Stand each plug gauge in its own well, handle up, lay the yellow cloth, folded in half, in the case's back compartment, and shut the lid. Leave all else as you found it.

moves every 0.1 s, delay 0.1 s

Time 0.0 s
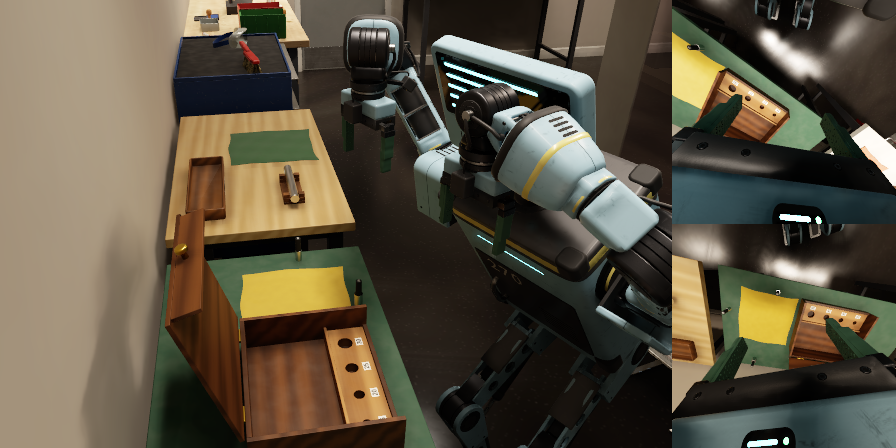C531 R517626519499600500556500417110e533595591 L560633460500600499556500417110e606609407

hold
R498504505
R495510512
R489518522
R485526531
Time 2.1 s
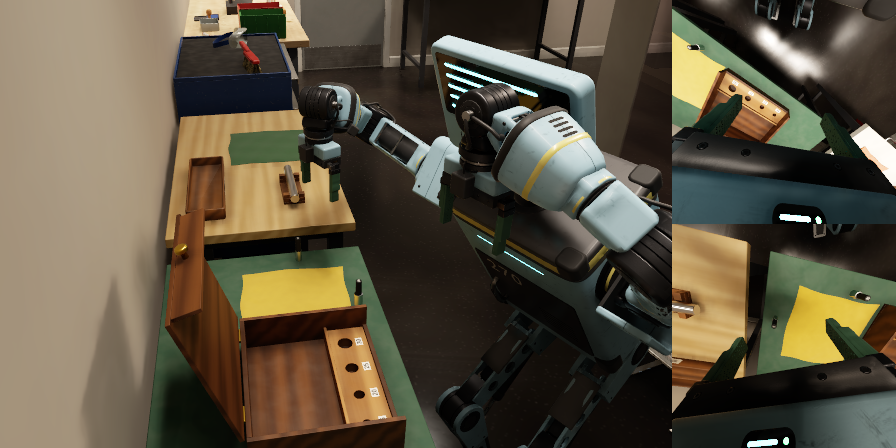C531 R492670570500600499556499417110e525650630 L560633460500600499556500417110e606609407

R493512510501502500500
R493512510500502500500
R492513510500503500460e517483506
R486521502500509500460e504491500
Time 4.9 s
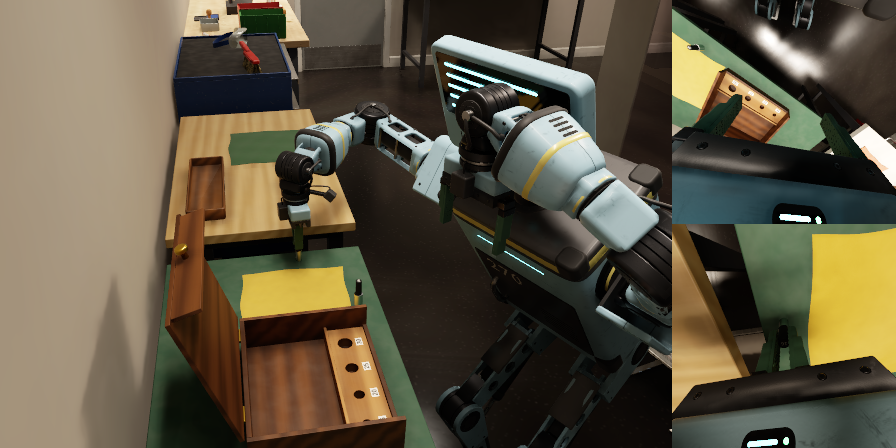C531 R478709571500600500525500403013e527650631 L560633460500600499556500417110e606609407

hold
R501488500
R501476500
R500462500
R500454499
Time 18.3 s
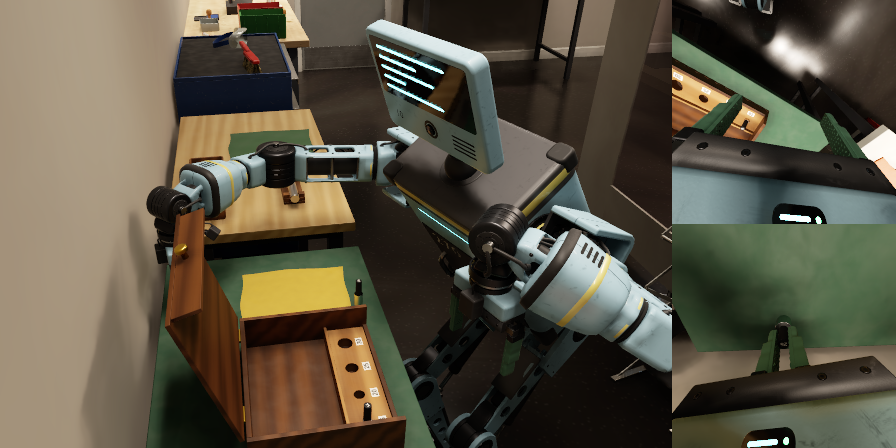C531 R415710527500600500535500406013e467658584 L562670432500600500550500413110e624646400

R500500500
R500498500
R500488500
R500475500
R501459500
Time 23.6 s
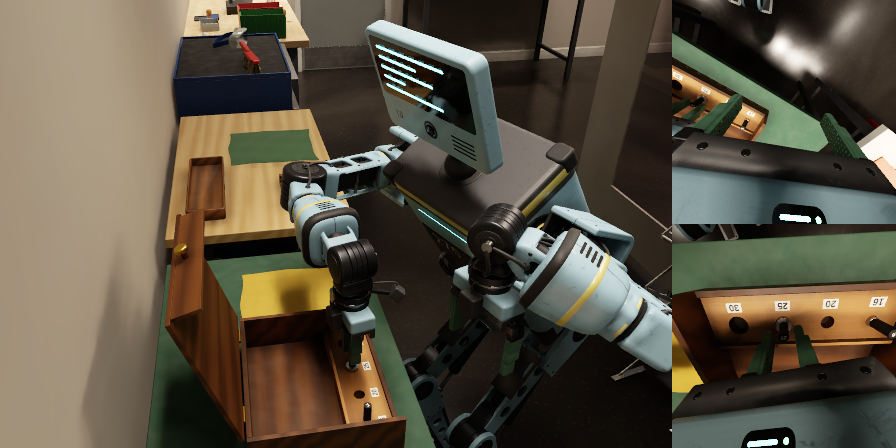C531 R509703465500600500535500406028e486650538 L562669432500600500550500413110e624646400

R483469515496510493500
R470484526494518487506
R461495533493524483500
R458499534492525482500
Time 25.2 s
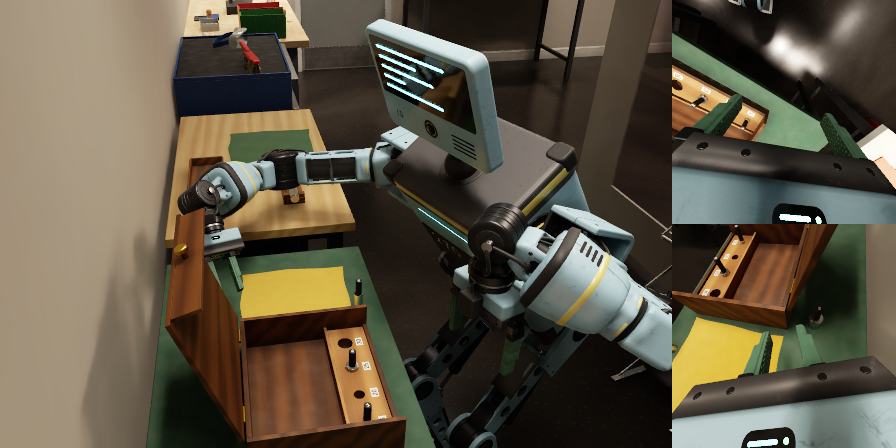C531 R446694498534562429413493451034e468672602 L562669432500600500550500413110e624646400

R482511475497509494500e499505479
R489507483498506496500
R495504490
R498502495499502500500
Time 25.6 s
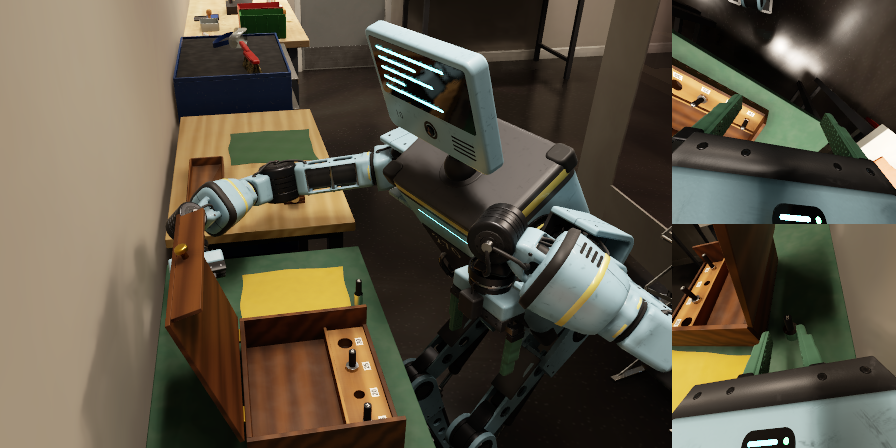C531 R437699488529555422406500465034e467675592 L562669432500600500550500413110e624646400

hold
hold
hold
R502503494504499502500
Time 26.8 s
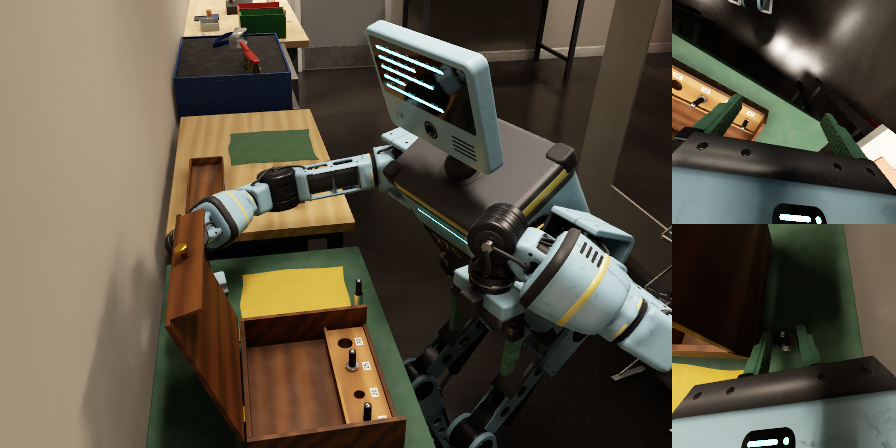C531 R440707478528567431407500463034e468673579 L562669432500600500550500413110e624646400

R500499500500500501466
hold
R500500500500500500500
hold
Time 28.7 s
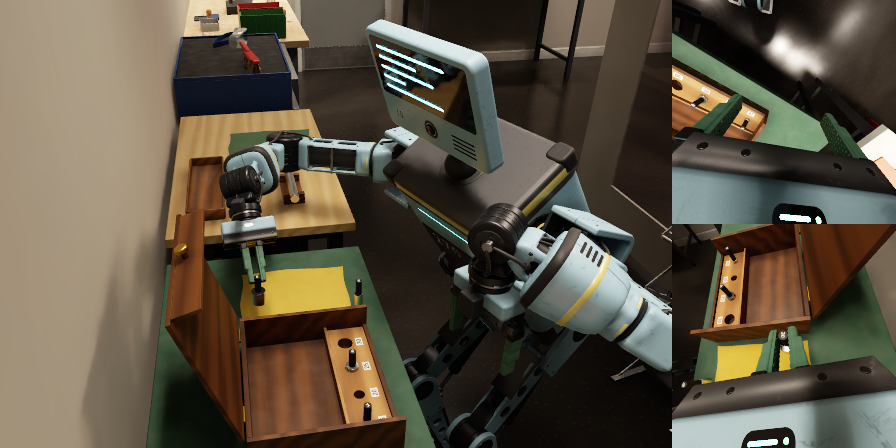C531 R465685500519567428403500474013e470662614 L562669432500600500550500413110e624646400

R557487482500504500500
R554493472500503499500e493483470
R550498467500503499500 Le500500500
R546503466500503500500
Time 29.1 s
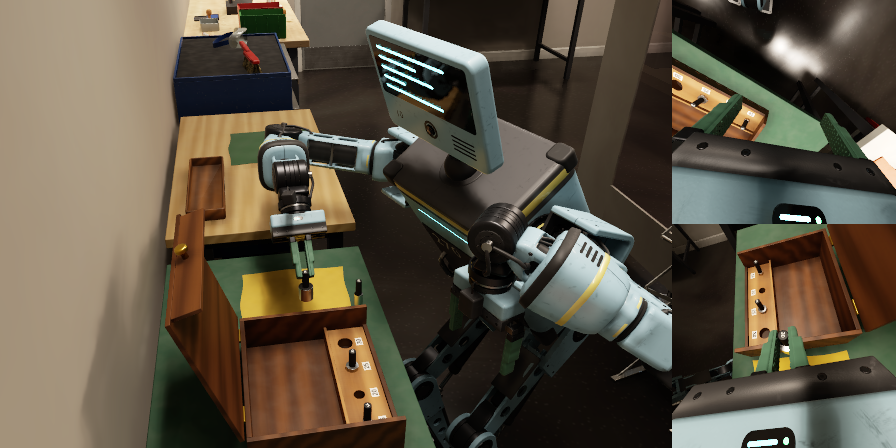C531 R490679493515567427402500480013e468655608 L562669432500600500550500413110e624646400

R540508469500502500500
R526522479
R512530490
R503528497
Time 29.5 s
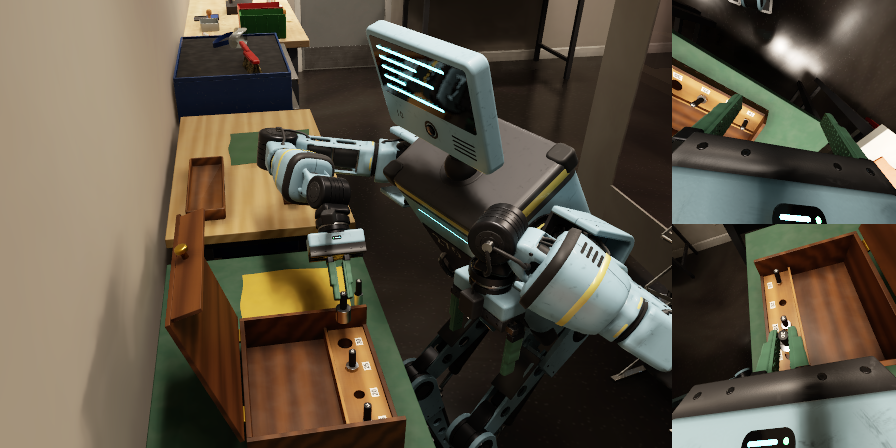C531 R507684480513567427402500482013e467652590 L562669432500600500550500413110e624646400

R501521500
R500512501
R500506500500501500500
hold
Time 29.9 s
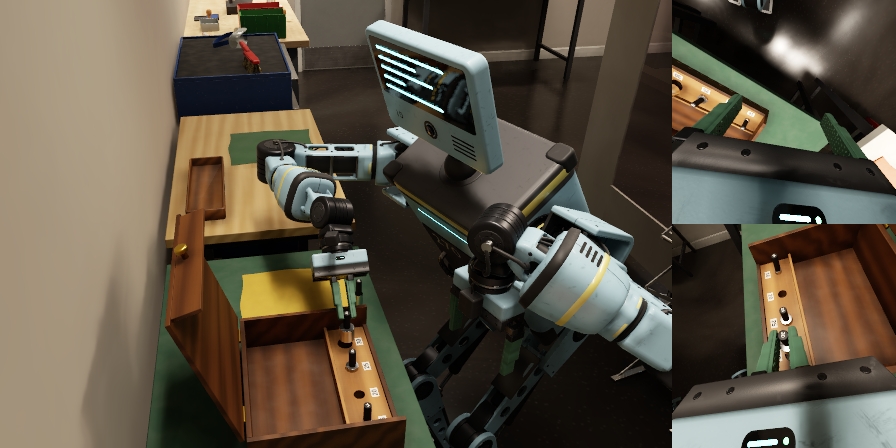C531 R508694479513567427402500482013e466659588 L562669432500600500550500413110e624646400

hold
hold
R498504505
R497509509
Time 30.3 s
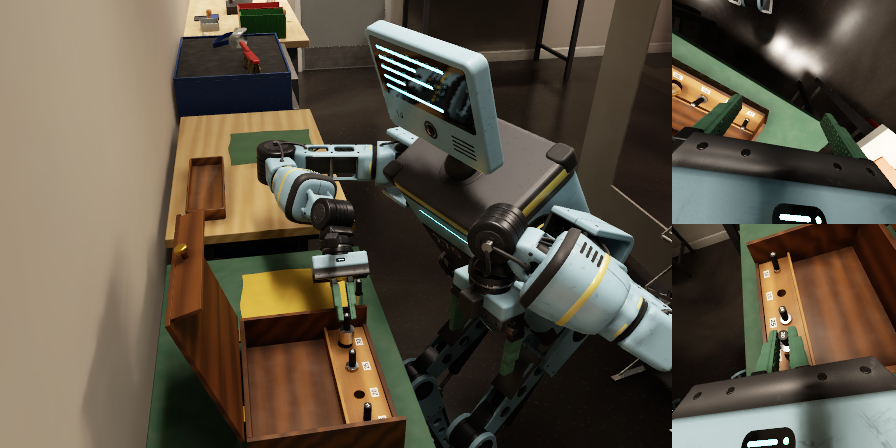C531 R508694479512567427401500483013e466659588 L562669432500600500550500413110e624646400

R498511507
R499509503
R500508501
R500509500e500503501
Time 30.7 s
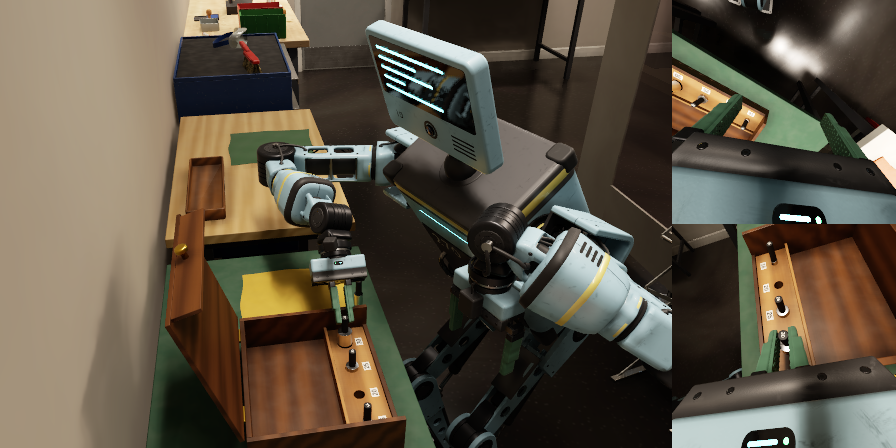C531 R507699482512567427401500483013e466662591 L562669432500600500550500413110e624646400

R500513500e500505500
R500514500e500508500
R500509500e500507501
R500502500e500501501
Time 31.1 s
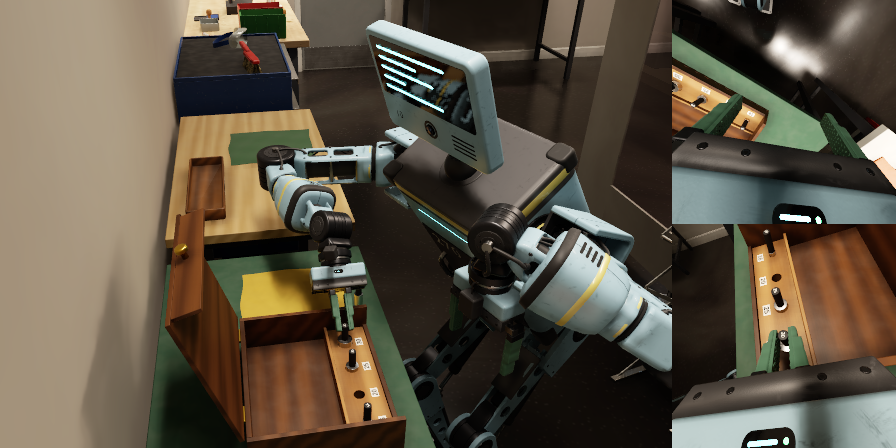C531 R507704482512567427401500483013e466665591 L562669432500600500550500413110e624646400

hold
hold
R500502500501500500515
hold
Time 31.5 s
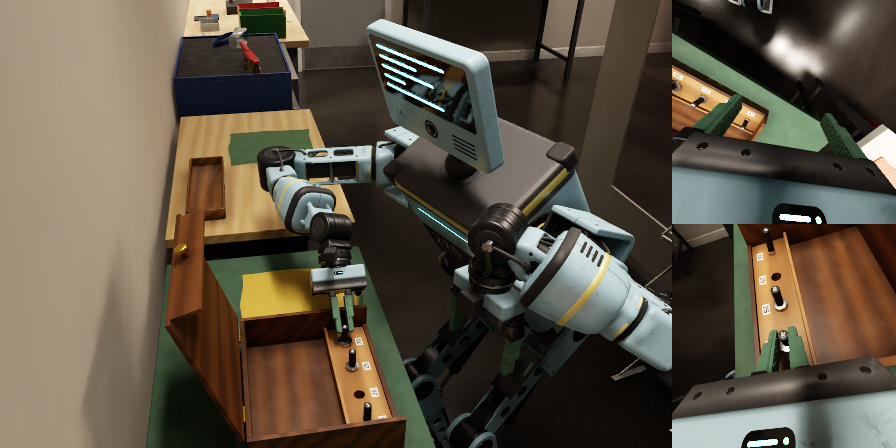C531 R507704482512567427401500483013e466665591 L562669432500600500550500413110e624646400

hold
hold
hold
hold
R500488500 L494502508500498500460
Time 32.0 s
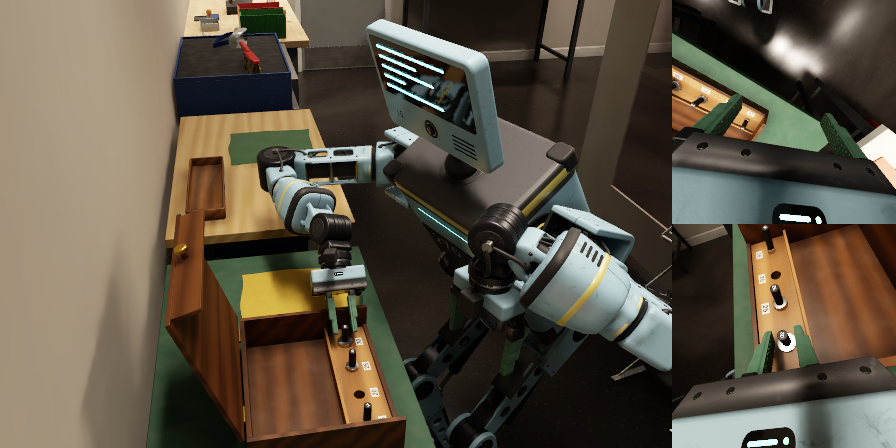C531 R507705482512567427401500483028e466665591 L562669432500600500550500413110e624646400

R500476501 L487504518500496500460
R497468507502500500500 L479507530500494500460
R493467517505500501521e501472514 L472509539501492500460
R485479535511500502500e504471526 L468510545501491500460e451483507
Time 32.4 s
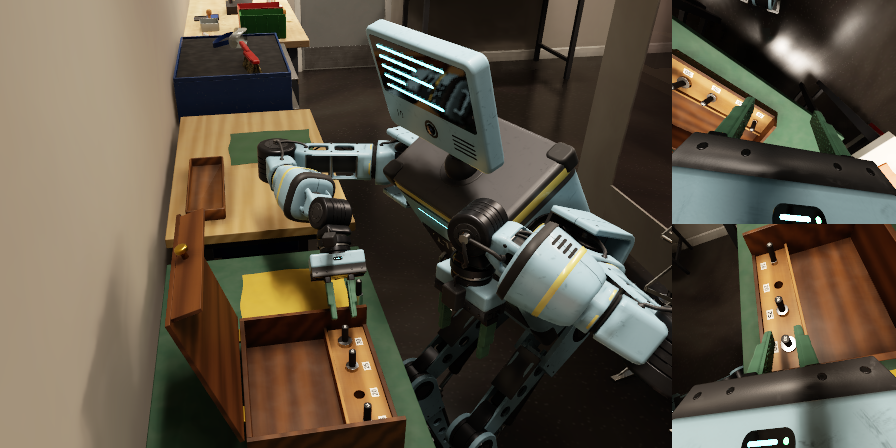C531 R506694484512569428401500483028e466660592 L555672441500600500556500417072e616644400

R478495552517500503500e506478536 L467511548500491500470e447482511
R474503560520500503500e508486540 L468511551500491500500e444484516
R473505562521500503500e509490538 L469512552501491500500e445487520
R474504563521500503500e511492535 L471512552501491501500e447487525
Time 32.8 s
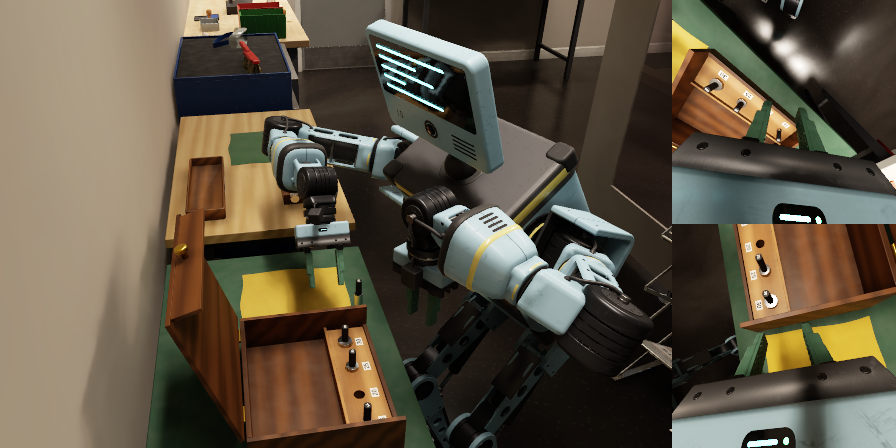C531 R496691506508585447401500484049e469650606 L541677462501600500567499426034e593636405

R474504563521500503500e512493532 L474512553501491501500
R473504563522500503500e511496528 L476512555501491501500
R473503562521500503500e511499525 L477512556500492500500
R475502557519500503500e511498523 L479513556500492500500
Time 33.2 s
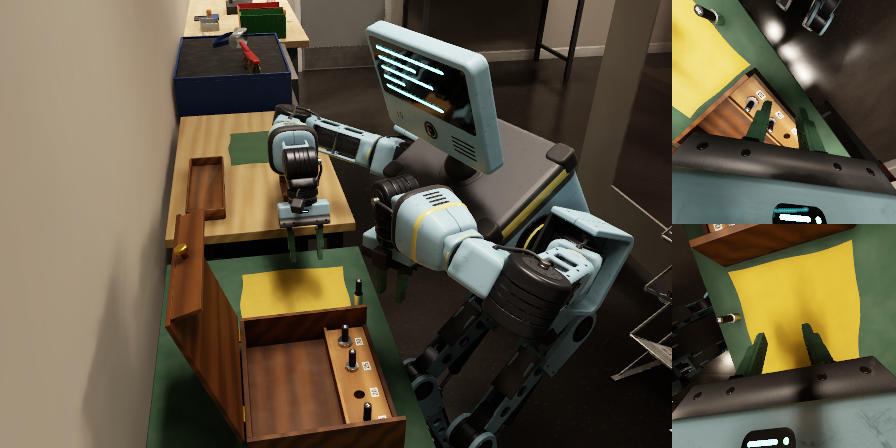C531 R484692533504597476401500484049e473648621 L529682485500600500577499436034e570631417

R478503550517500503500 L482514557501492501500
R484502537513500503500 L483513557501493501500
R489501525509500502500 L483512555501493500500
R493501513506500501500 L485515548501493500500
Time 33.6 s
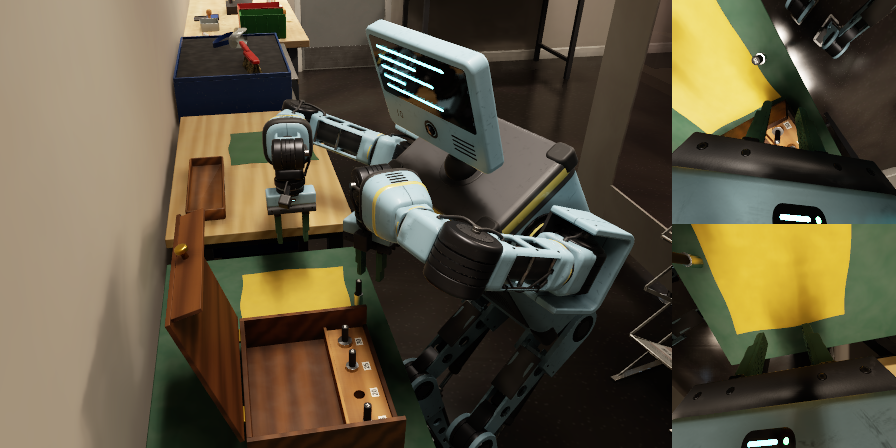C531 R476693552500600497401500484049e478648630 L521688510501600500583499445034e551629436

L488518539501495501500
L493519522500497501500
L497517509
L499510502e498503502
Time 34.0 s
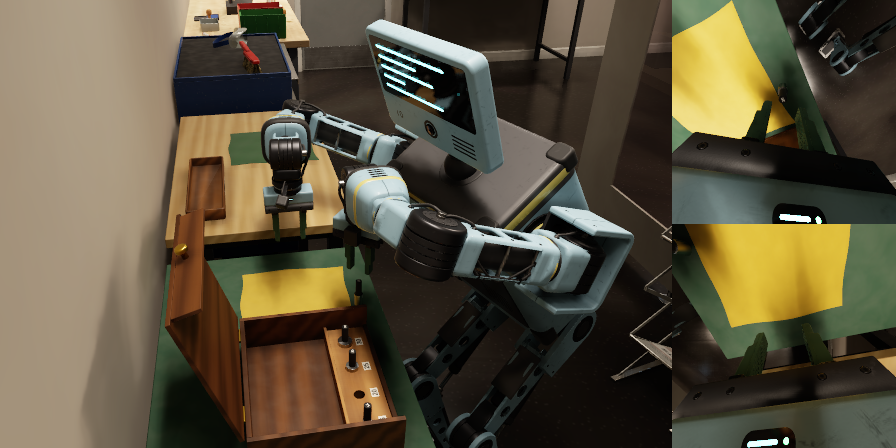C531 R475693554500600500401500484049e478648631 L516696524500600499587499450034e541632451

Le501498500
hold
hold
hold
hold
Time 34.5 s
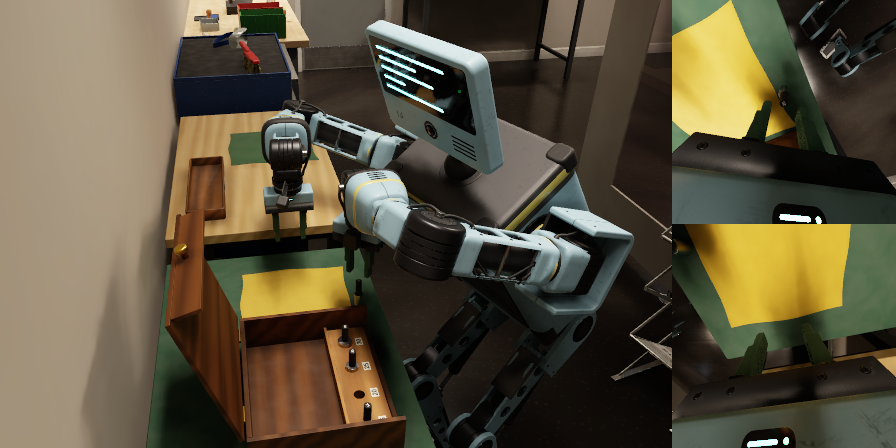C531 R475693554500600500401500484049e478648631 L516697524500600500587500450034e541632452

L499508499
L499515498
L499521498
L500523499
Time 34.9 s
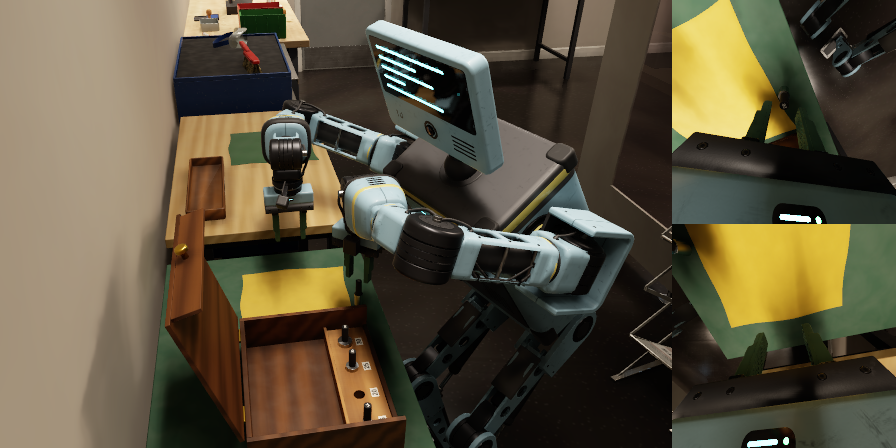C531 R475693554500600500401500484049e478648631 L516701523500600500587500450034e540634452

L500520500
L500515501
L500509500
hold
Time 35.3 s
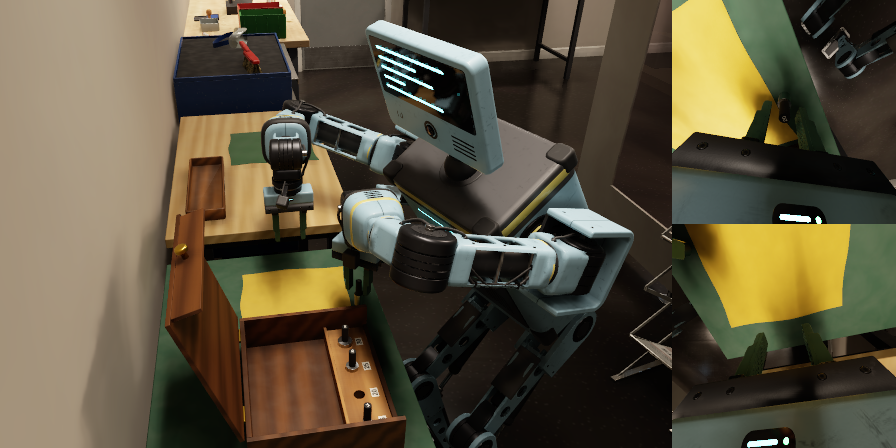C531 R475693554500600500401500484049e478648631 L516709523500600500587500450034e539639452

hold
L500499500500500500466
hold
hold
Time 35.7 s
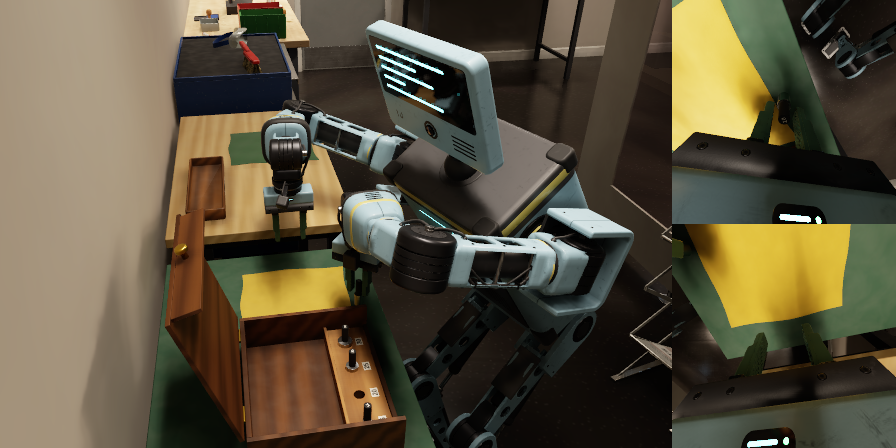C531 R475693554500600500401500484049e478648631 L516710523500600500587500450020e538639452

hold
hold
hold
L500489500
L500477500
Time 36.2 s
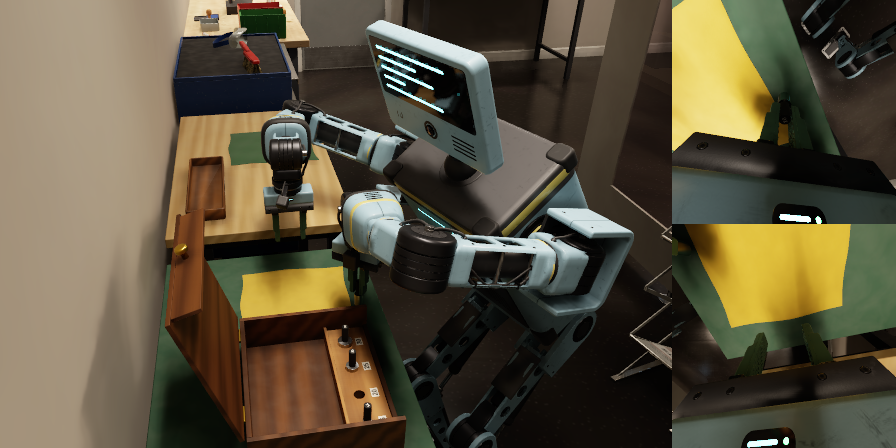C531 R475693554500600500401500484049e478648631 L516709523500600500587500450013e538639452

L499463499e507480500
L499453497e511474497
L499453485
L498462470
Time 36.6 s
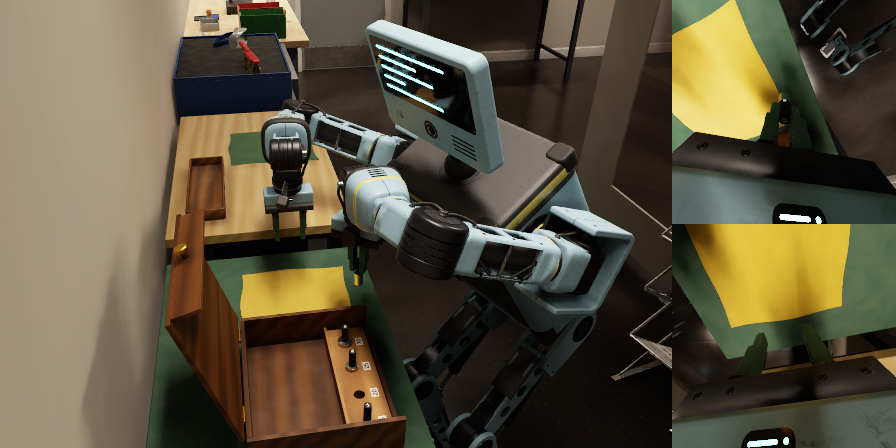C531 R475693554500600500401500484049e478648631 L516692522500600500587500450013e542631451

L497478455
L497493444
L497500440
L496500440e529508460
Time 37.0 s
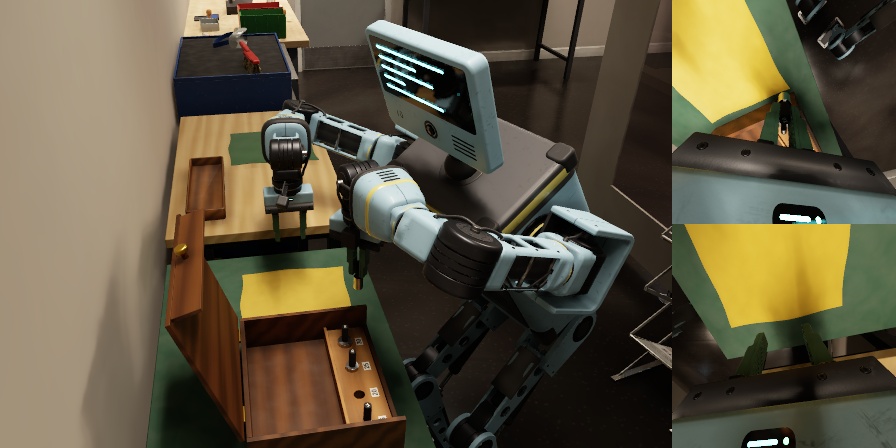C531 R475693554500600500401500484049e478648631 L515684501500600500587500450013e551629437

L496500440e531506464
L497500439
L497500439
L496501440
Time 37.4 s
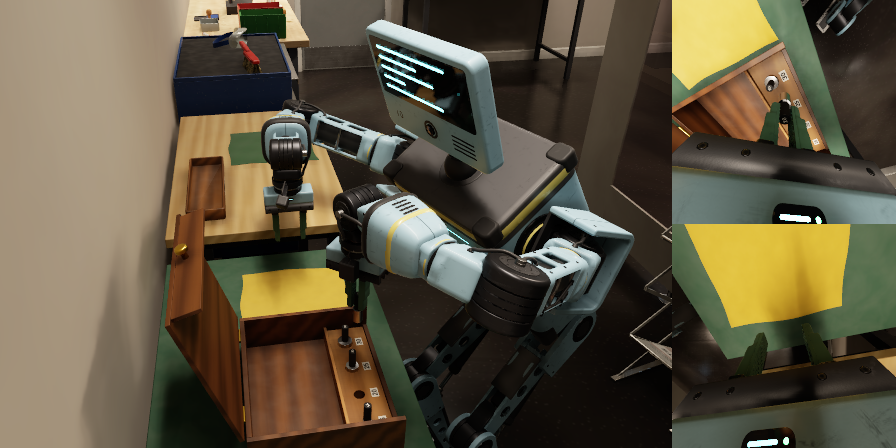C531 R475693554500600500401500484049e478648631 L514684475500600501587500450013e564633420

L497503442
L497506446e523510483
L498516462e516510488
L499526480e508513492
